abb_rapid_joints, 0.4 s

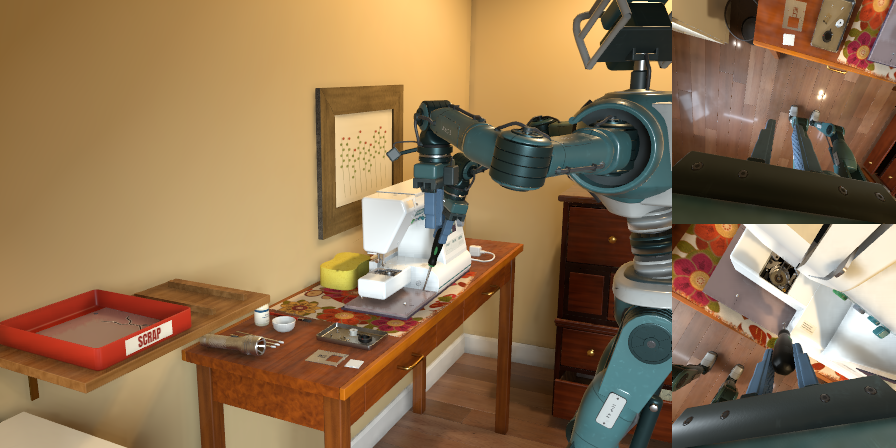R joints 84 35 -101 98 -114 71 -157, 522 -144 946, 30 -3 -95, 68 -69 24, 25. L joints 92 77 -80 123 97 -99 46, 358 328 1095, 1 0 -100, 1 -100 0, 24. Torso joints 469. Base. Camera -138 1598 1382, 48 -85 -21, -87 -49 -2
T_ROB_R: MoveAbsJ [84.5,35.1,-100.7,97.7,-113.8,71.2,-157.4], vmax, fine, tool0;
T_ROB_R: g_MoveTo 25.3;
T_ROB_L: MoveAbsJ [91.9,77.2,-80.0,122.5,96.7,-99.3,46.3], vmax, fine, tool0;
T_ROB_L: g_MoveTo 24.3;
Set_torso [469.1];
Set_base [0.0,0.0,0.0];

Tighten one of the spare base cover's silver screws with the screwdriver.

T_ROB_R: MoveAbsJ [82.1,35.2,-97.9,97.6,-115.3,73.2,-135.3], vmax, fine, tool0;
T_ROB_R: g_MoveTo 0.3;
T_ROB_L: g_MoveTo 24.8;
Set_base [0.1,0.0,0.0];
